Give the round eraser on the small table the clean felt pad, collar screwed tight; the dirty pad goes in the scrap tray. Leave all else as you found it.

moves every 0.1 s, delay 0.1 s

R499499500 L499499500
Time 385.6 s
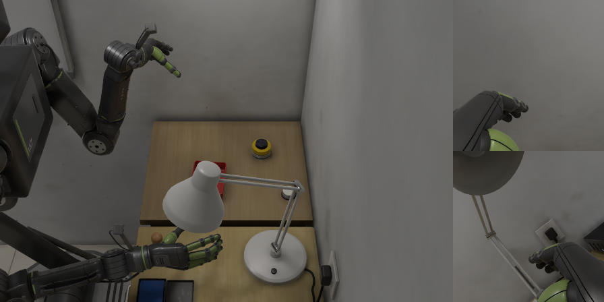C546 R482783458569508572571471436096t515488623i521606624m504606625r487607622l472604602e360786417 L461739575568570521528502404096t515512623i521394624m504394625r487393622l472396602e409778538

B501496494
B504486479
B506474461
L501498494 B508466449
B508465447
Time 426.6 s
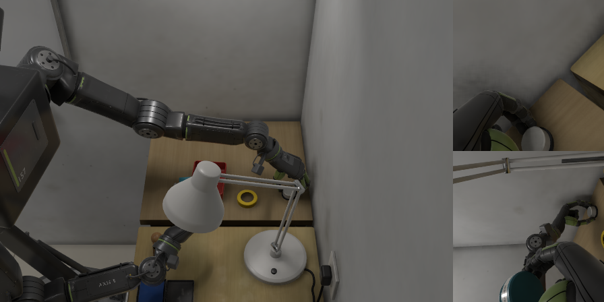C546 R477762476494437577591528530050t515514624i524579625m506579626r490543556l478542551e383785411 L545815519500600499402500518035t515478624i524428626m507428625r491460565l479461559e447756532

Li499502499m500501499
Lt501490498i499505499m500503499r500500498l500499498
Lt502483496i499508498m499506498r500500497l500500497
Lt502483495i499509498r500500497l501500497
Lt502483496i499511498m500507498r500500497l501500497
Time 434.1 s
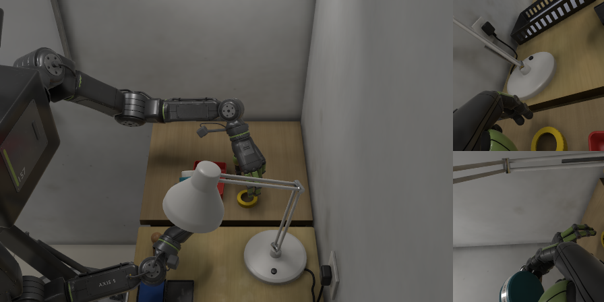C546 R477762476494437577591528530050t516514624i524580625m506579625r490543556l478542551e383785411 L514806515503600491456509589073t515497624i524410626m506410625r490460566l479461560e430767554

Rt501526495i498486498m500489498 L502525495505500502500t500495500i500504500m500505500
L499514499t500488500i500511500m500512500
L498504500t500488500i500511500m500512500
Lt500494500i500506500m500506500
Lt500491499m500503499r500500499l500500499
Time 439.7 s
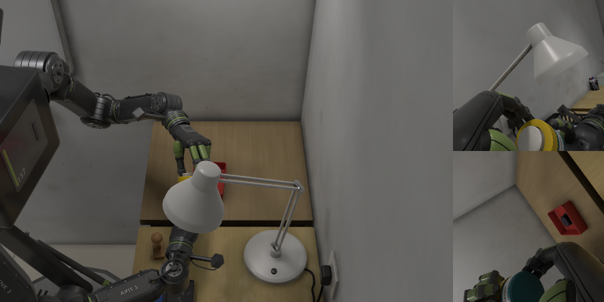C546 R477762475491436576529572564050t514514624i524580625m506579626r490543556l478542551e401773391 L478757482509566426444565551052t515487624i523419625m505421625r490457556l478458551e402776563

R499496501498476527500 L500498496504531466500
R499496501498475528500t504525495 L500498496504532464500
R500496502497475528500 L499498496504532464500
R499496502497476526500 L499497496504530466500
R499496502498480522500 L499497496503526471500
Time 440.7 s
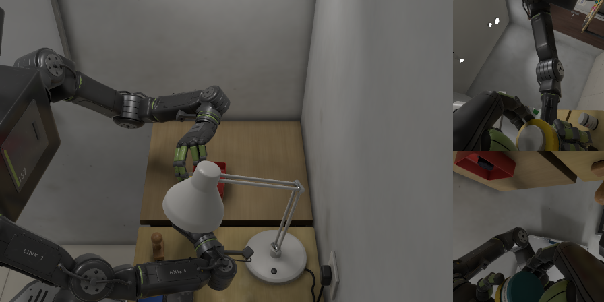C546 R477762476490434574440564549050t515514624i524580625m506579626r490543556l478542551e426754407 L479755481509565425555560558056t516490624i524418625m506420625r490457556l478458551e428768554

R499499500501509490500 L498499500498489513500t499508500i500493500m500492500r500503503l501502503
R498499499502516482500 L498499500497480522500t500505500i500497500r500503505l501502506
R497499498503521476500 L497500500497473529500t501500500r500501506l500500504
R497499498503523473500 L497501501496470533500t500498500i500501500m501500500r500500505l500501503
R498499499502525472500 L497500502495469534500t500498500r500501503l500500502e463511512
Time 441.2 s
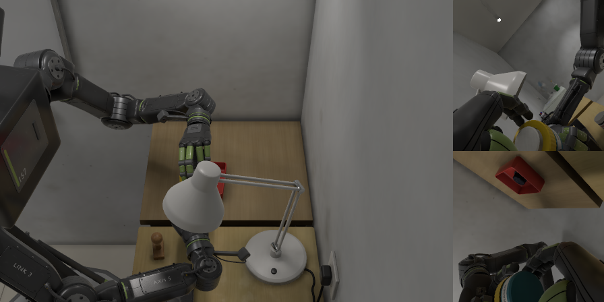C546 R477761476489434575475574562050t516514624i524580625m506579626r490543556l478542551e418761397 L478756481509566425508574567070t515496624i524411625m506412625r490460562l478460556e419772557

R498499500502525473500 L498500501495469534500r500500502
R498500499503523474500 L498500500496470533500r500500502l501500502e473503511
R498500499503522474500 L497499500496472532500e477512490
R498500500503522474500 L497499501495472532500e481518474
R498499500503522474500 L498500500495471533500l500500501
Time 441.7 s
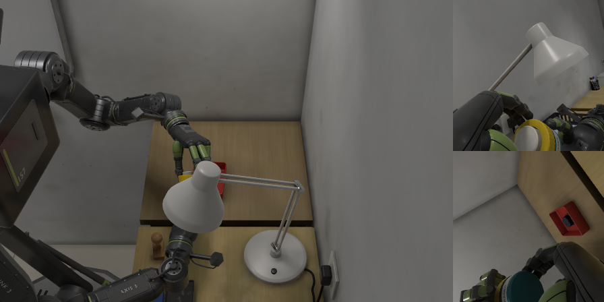C546 R477761476490437577542567561050t516514624i524580625m506579626r490543556l478542551e401773391 L477757482508566426430557543069t515495624i524411625m507412625r490460566l479460559e402777561

R498499500503523474500 L498500500496470534500
R498499501503524474500 L499500501496471534500
R498499501503521476500 L499500502496474530500
R499499501502516481500 L499500501497479523500
R499499500501509490500 L499499501499488513500
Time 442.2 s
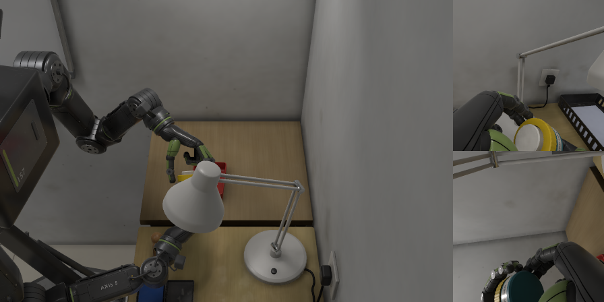C546 R477761475493437578587534535050t516514624i524580625m506579626r490543556l478542551e386784406 L476758482507566425400505495069t515495624i524411625m507412625r490460566l478460559e401784544

L499499500
hold
hold
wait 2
L499496500499500500500
L498494501498500500500t500494500i500506500m500506500
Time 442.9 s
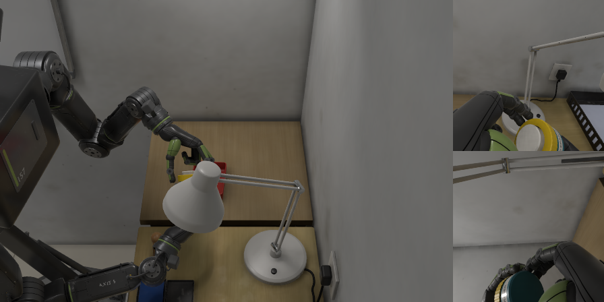C546 R477762476494437578591529531050t516514624i524580625m506579626r490543556l478542551e384785410 L476759483507566425401497488069t515495624i524411625m507412625r490460566l478460559e404784541

Lt500488500i500512500m500512500
L499499499t500488500i500512500
Lt500491500i500504500m500504500r500500499l500500499
Lt501475496i499509499m499510497r500500497l500500498
Lt503460489i498517497m499517495l501500497
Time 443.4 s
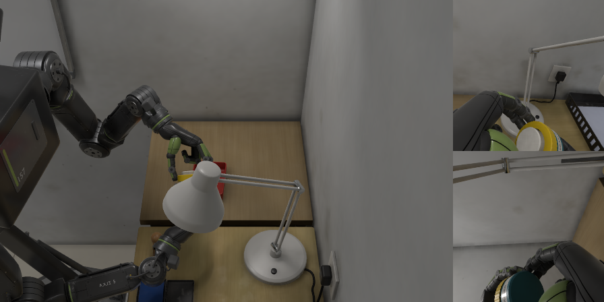C546 R477762475493438578591529531050t516514624i524580625m506579626r490543556l478542551e384785410 L477757483507565424401497488055t515489625i524419626m507419626r490460566l478460559e405784541

R499498500500499501500 L499499499500502498500t504458487i498520496m499520494r500500497
R499498500500493507500 L499499499501509489500t504456486i498524495m500523493r500500497l501499498
R499499500499487514500 L499499498503518479500t503458486l501500498e485499520
R499499500498482520500 L499499498504526470500t502461488i498522496m500522494r500500497l500500498
R499498499497478525500 L499499497504531465500t502466491i498518497m500518496l500500498
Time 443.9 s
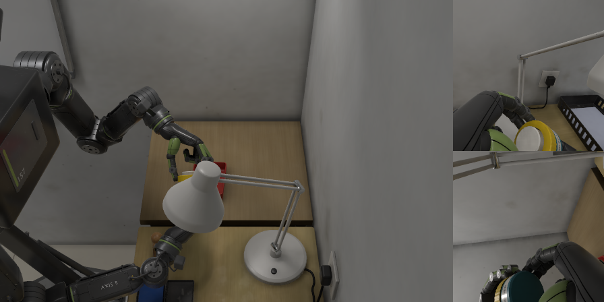C546 R477762475492437577584538539050t515514624i524580625m506579626r490543556l478542551e387783405 L476757483507565424401513502052t516486625i524419625m506419625r490460561l479460556e401784545

R500499500497478524500 L499500498504530466500t501472494i499515498m500515497r500499497l500500498e502478548
R500499500497481521500 L499500498503527470500t501476495i499513498m500513497l500499498e511472547
R500498500498482520500 L499500499503525472500t501478496m500512498r500499498l500499498
R500498500498481521500 L500500499503525471500t502479497i499511499
R500497499498481522500 L500499498503527469500t502478497i499512499r500499499l500499499
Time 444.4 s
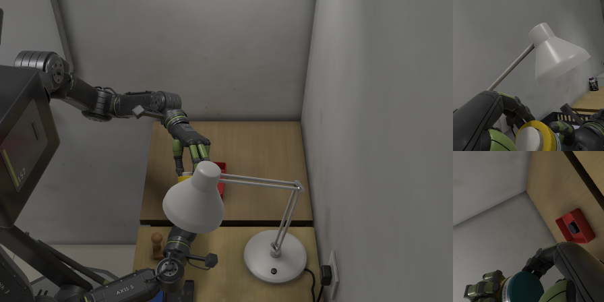C546 R477762476490436576541567562050t515514624i524579625m506579626r490543556l478542551e400774392 L477757482506566425440562550053t515487624i524419625m506419625r490459558l478459552e404773567

R500497498498480523500 L500498497504530467500t502473495i499514498m500514497l500499499
R500497499498477525500 L500499497505533463500t502469493i498516498m500516496r499499499
R500497500498475527500 L500499497505535461500t502467492i498517497m500517496r499499499
R500497500497475527500 L501498498505536460500t502466491i498518497r499499499
R499497500498477524500 L500498498504533464500m499518495
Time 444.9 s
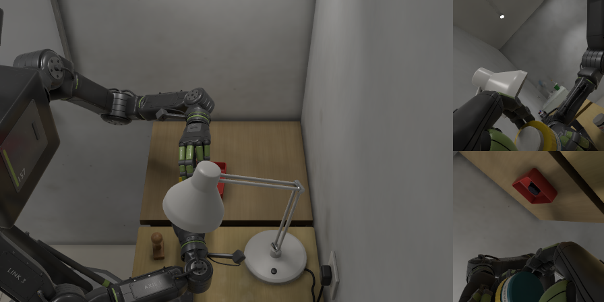C546 R477762475489434574479574563050t515514624i524579625m506579626r490543556l478542551e416763395 L478756481506566425523572566052t516487624i524420625m506419625r490458556l478458551e421770559

R499498501498481521500 L500498499504528470500
R498498501499487514500 L499497499503519479500t500482497i499509499m500509498
R497497500500494506500 Lt499500500i501500500m501500500
L498498500501502498500t500502500i500498500m501498500
Lt500503500i500496500m500496500
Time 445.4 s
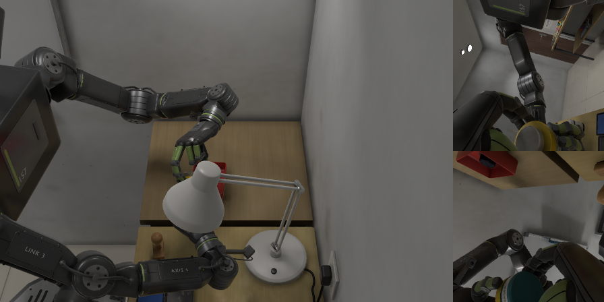C546 R478761476489432573440563549050t515514624i524579625m506579626r490543556l478542551e427753408 L478755481506566425576546547054t516488624i524419625m506419625r489458556l478458551e435763553

R498499500501503496500 L499499499499495505500t500508500i499491500m500491500r500501502l500501501
R498500500501510489500 L499500499498485515500t499508500r501503503l501502505
R498499499502516481500 L498500500497476525500t499504500i500497500m500497500r500502506l500501503
R497498498503521476500 L496500500496469533500r500501504l501501506
R497499499503525473500 L496500500495465538500r500500503l501501504
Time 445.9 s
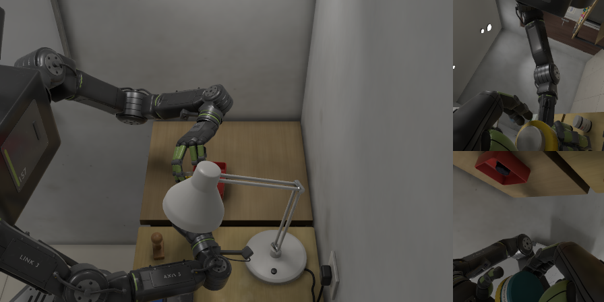C546 R477762476488433573457570557050t516514624i524579625m506579626r490543556l478542551e422758401 L478756481506566426554561559071t515496624i523410625m506410625r490460559l478460554e429767556

R498499499502526472500 L497500500495465539500t500499500r500500502
R499499499502524473500 L497500501495467537500r500500502l500500502
R499499499502521476500 L498499500495470534500r500500502l500500502
R498499500502519479500t501525496 L498499500496472531500r500500502e477497518
R498500500503519480500 L497499499496474529500r500500502e481502506
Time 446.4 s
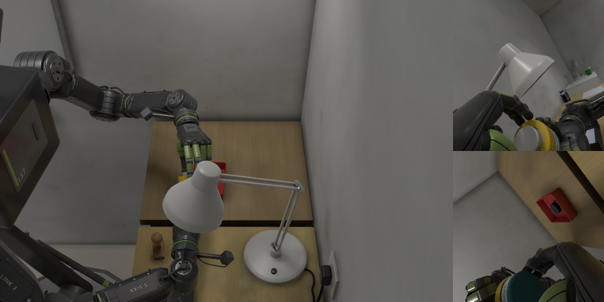C546 R477761476489436576523573565050t516514624i524579625m506579626r490543556l478542551e405770391 L477757482506566425463571560069t515495624i524411625m506411625r490460564l478461559e408772567

R498500500503518480500 L497498499496475528500e483517482
R498499500502518479500 L499498499496474529500e486528459
R498499500502520478500 L500499499496471532500e494525455
R498498500503521476500 L500499500496469535500
R498499500503519478500 L500499502497472532500
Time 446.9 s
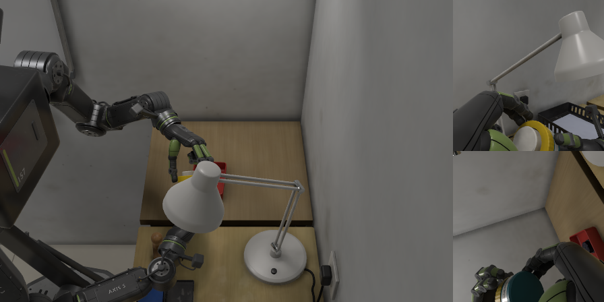C546 R477762476491437577570551549050t515514625i524579625m506579626r490543556l478542551e392780398 L476757482506565424409535523069t515495624i524411625m506411625r490460566l479461560e399781556

R499499501502516482500 L500499502497477526500
R499500501501510489500 L500499501498486516500
R499499500501504496500 L499499499500495506500
hold
hold
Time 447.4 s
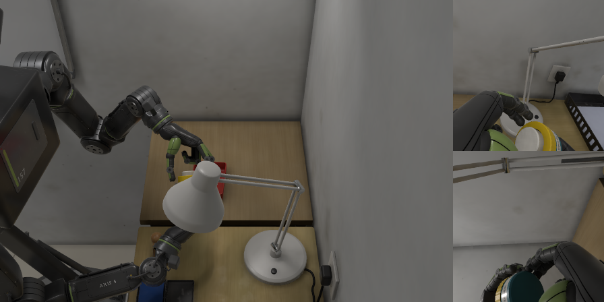C546 R477762476493437578591528531050t515514625i524579625m506579626r490543556l478542551e384785410 L477757482507564424401497488069t515495624i524411625m506411625r490460566l479461560e405783543

hold
hold
Lt500489500i500511500m500511500
L499500500t500488500i500512500m500512500
Lt500494500i500506500m500507500
L499500499t500490499i499502500m500503499r500499499l500500499
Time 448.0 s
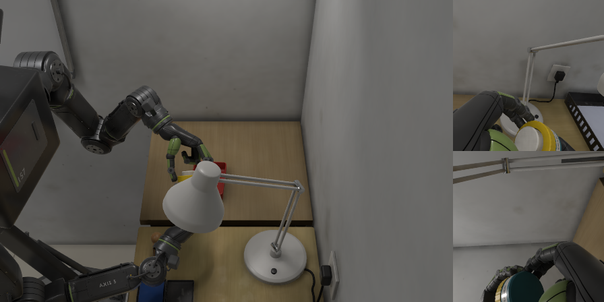C546 R477762476493437578591529531050t515514625i524579625m506579626r490543556l478542551e384785410 L476758482507565424401497488055t515489624i524419626m506418626r490460566l479461560e405783544

Lt502473495i499510499m499511497r500500498l500500497
L499499499500502498500t503458488i498519497m499519494r500500497l501500497
L499499499501511488500t503459488i498520496r500500497
L498500500503520477500t503457486i498525495m500524493r500500497l501499498
L498501500503524472500t503458487i498524495m500523494r500500497l501500498e482493530
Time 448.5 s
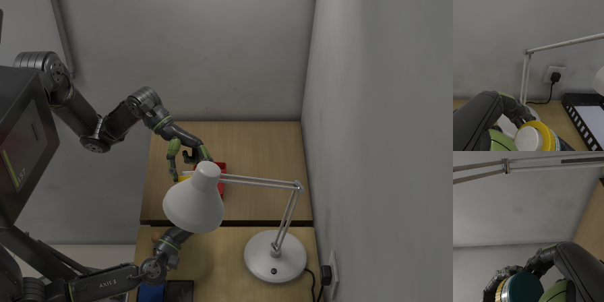C546 R477762475494437578591529531050t514514625i524579625m506579626r490543556l478542551e384785410 L477758482506565424400505496052t516485624i523419625m506419625r490460563l479461557e403783546

L498501500502524472500t502461489i499522496m500521495l500500498
Rt504525495m501489497 L499500500502519477500t501466491i499518497m500518496r500500497l500500498
L499500499502514483500t501470493i499516498m500516497l500500498
L499501498501512486500t500474495i498514498m500514497r500499497l500499498e501494511
Rt505526495 L498501498501512486500t500477496i498512499m500513498l500499498
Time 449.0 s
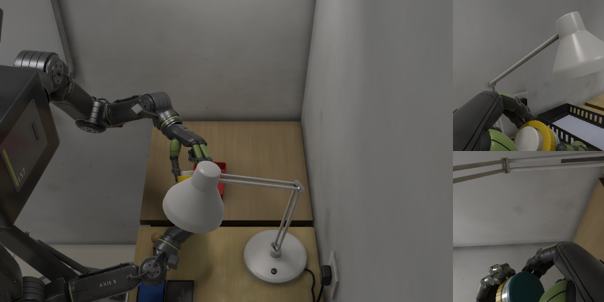C546 R477762476494437578591529531050t514514624i524579625m507579625r490543556l478542551e384785410 L477758483507565424417546532052t516486624i524419625m506419625r490460559l479460554e399778561

L498501499502512486500t499479496m500512497l500499498
L498501499502512486500r500499499
L499501499502513486500t499475495i499515498m500515497l500499499
Rt508526495i497486498m500488497 L499501498502513486500t499469493i499518497m500517496r499498499e509500496
L498501498502512486500t498465491i499520496m500519495
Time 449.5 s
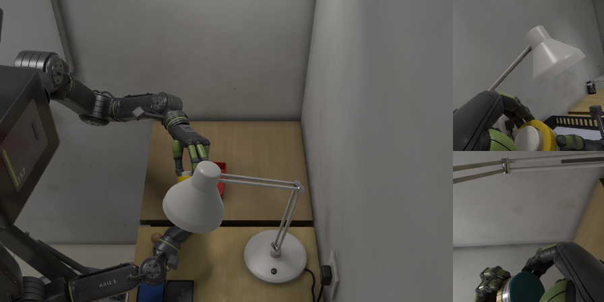C546 R477762476494437578591528530050t512514624i524579625m507580625r490543556l478542551e384785410 L477758483507565424441564549053t517486624i523419626m506419625r490459557l478459551e402775565

L498500498502513486500
Rt511526495 L498500498502513486500
L498500498502513485500t496466491i499519497
L498501498502513485500t495467491i499518497m501516496
Rt513526495m499487497 L498501498502513486500t495468492i499517497
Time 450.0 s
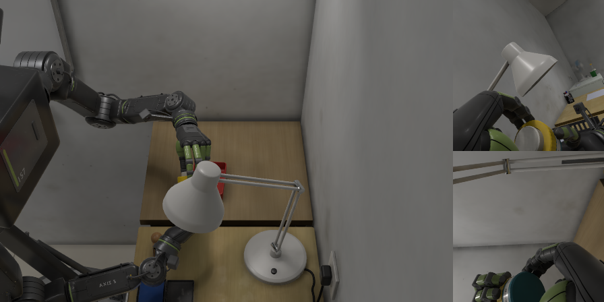C546 R477762476494437578591528530050t511514624i524579625m507580625r490543556l478542551e384785411 L477758483507564424471575560052t519486624i523419625m505420625r490457556l478458551e407776561

L498501498502508491500t494470493i499517498m501515497
Rt516526495 Lt493471493
Lt491472493i500517498
Li500517498m501514497
Rt513520497i498490498m499490498 Lt490472494i500516498
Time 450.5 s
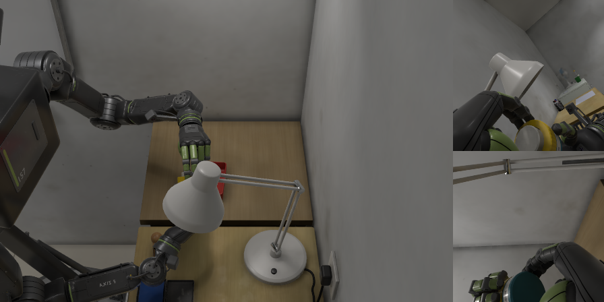C546 R477762476494437578591527530050t510514624i523579625m507580625r490543556l478542551e384785411 L477758483507564424487577563052t520486624i523419625m505420625r490457556l478458551e410775560

R499498499t504507500i499497500m500497500
Rt500499500i500501500m500501500
R498499500t497497500i500504500m500502500
R498501499t498494500i500505500m500503500 L500499501
R499507491t501487500i500514500m499511500r500498504l500499501 L503497512502497501500t503472494i498512498
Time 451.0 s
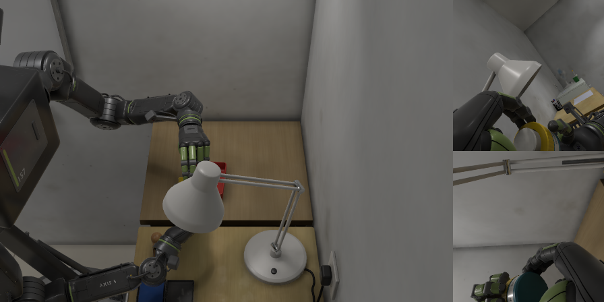C546 R477761475494437577591528530056t511512624i523582625m508585626r490543556l478542551e384785410 L476758483507565424488576564052t508487624i525421625m507419625r490457556l478458551e410775560

R500514482t503489500i500513500m499512499r500499504l501498505 L508497525504492504500t505473495
R500516478t504493500i500507500m498509499r500498507l500499504 L516506535507485508500t507473495i498511498
R500515480t503499500i500500499m499500500l500499503 L522517540509479511500t508473495
R500509488i500498500m500496500r499500503l500500502 L526522542510476512500
R500502495r500500502 L527523541510476512500
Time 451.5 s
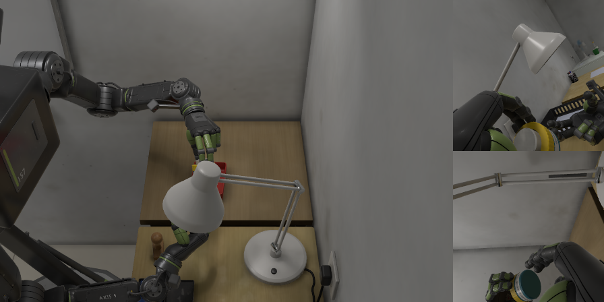C546 R477769467494437578591529531078t514501624i523593625m506596625r490541563l478540556e383785408 L486763500516574435461565565052t511487624i525421625m507419626r490457556l478458551e406771569

Rr500500502l501500502 L527522541511476512500t505471494i498513498
L527522541511476513500
Rr500500502l500500502 L527522541511476512500
L528523541511476512500
L528522541511476512500
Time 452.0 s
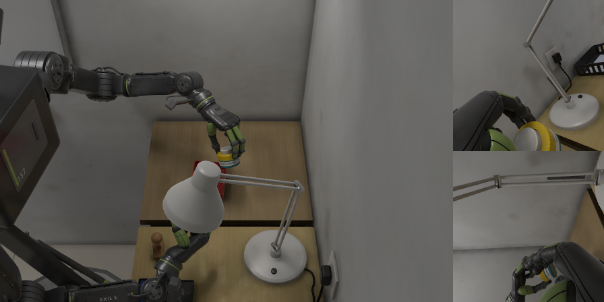C546 R477769466493437578591529531076t515501624i523593625m507593625r490541566l479540558e384785408 L502777524520590460421539548052t513487624i524421625m507419625r490457556l478458551e405764578

L528522541511476512500
Rl501499501 L529522541511475512500t505471494m499515496
L530522541511475512500
L530523540511476512500
L529525539511477512500
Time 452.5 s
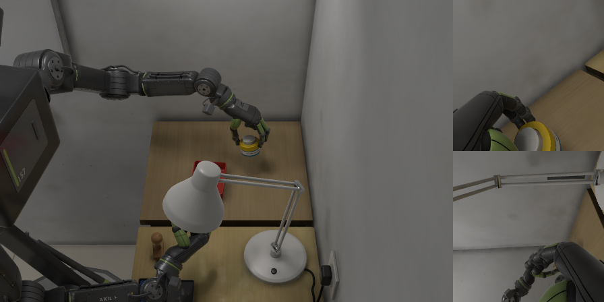C546 R477769466493437578591529531076t515501624i523593626m507593625r490541566l479539560e384785408 L518791548509599486401510511052t515487624i524421625m506420625r490457556l478458551e416761576

L522531530509482509500
L514536519506488506500t503469493i498514498
L505532508
L500522500502499500500t502476496i499511499m500511498
L499512497t500492500i500504500m500504500
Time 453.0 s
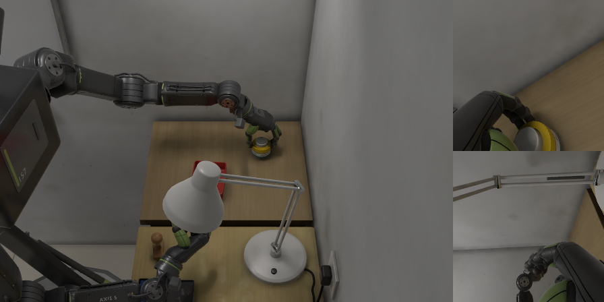C546 R478769466493437578591529531076t515501624i523593626m507593625r490541566l479539560e383785407 L527809561498600497401498487052t516487624i524420625m506420625r490457556l478458551e427761566

L499504498t500501500i500499500m500499500
Lt500503500i500497500m500497500
Lt500505500i500495500m500495500
Lt499514500i500486500m500486500r500500503l501502502
Lt499511500i500489500m500490500r500501504l500501503
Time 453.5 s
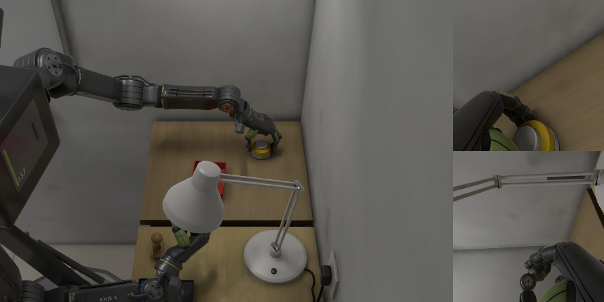C546 R478769466493437578591529531076t515501624i523593626m507593625r490541566l479539560e384785408 L527811561498600498401498487062t516492625i524416625m506415625r490457556l478458551e427762565

Lt500506500i500494500r500502507l501502506
Lr500501504l500501504
Lt500499500r500499503
R499499499 L499498499r500500502l500500502
hold
Lr500500502l501500502
Lr500500502
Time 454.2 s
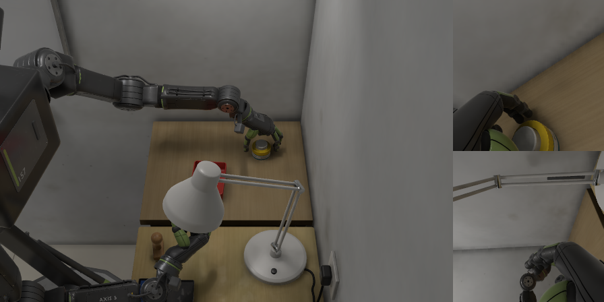C546 R477769466493437578591529531076t515501624i523593626m507593625r490541566l479539560e384785407 L527811561498600498401498487078t515500625i524407626m506407625r490459565l478461559e427762565

Ll501500501
L498490499r500501501
L498476499
L492463499500500496500
L481454497501500489500
L470453495502500483500
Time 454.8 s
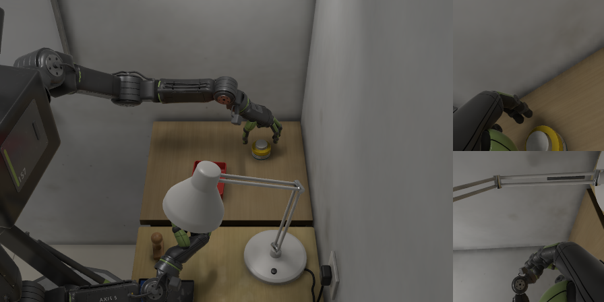C546 R478769466493437578591529531076t515501624i523593626m507593625r490541566l479539560e384785407 L525799560503600499401503487078t515500625i524407626m506407625r490460566l479461559e425760569

L462455493502500478500
L463461492502500478500
R499499499 L470470494502500482500
L481481496501500489500
L492491498500500495500
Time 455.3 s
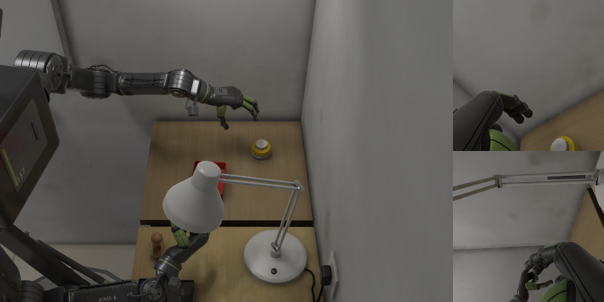C546 R477769466493437578591529531076t515501624i523593626m507593625r490541566l479539560e384785407 L509779558538592504408538488078t515500625i524407626m506407625r490460566l479461559e400763580

L499497499
hold
hold
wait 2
L499500500
hold
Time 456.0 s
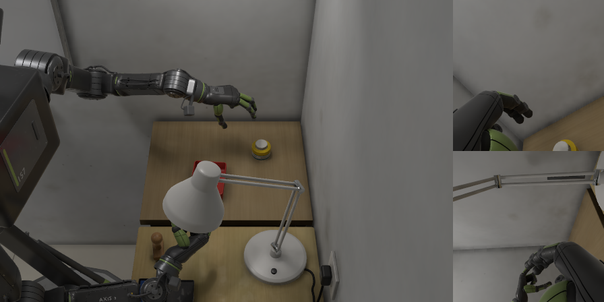C546 R477769466493437578591529531076t515501624i523593626m507593625r490541566l479539560e384785407 L508778558540591503409540488078t515500625i524407626m506407625r490460566l479461559e398764580

hold
hold
hold
hold
hold
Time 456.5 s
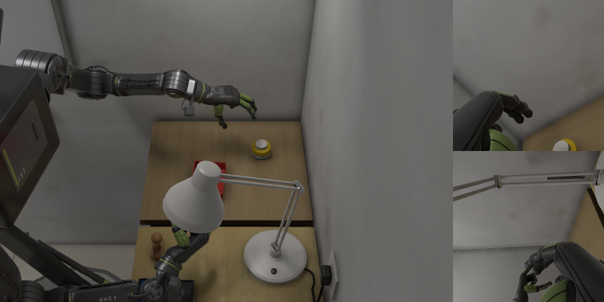C546 R477769466493437578591529531076t515501624i523593626m507593625r490541566l479539560e384785407 L508778559540591503409540488078t515500625i524407626m506407625r490460566l479461559e397764580

hold
hold
hold
hold
hold
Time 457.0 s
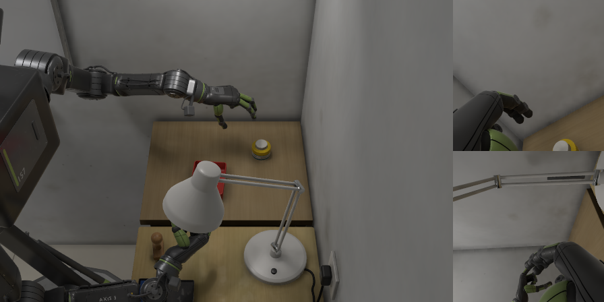C546 R477769466493437578591529531076t515501624i523593626m507593625r490541566l479539560e384785407 L508778558540591503409540488078t515500625i524407626m506407625r490460566l479461559e397764580

done
